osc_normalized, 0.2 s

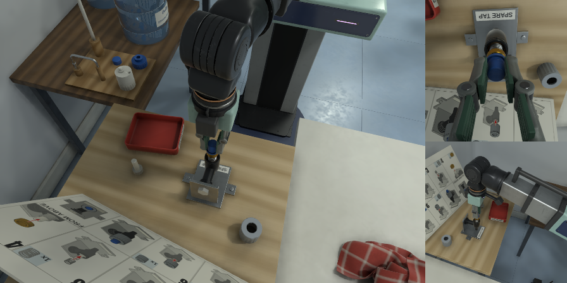R 638 -105 149, 0 0 -100, 0 100 0, 18. Camera 922 -32 617, -52 -13 -84, -28 96 2

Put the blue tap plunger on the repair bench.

[0.028, 0.051, 0.095, 0.000, 0.000, 0.000, 0.66]
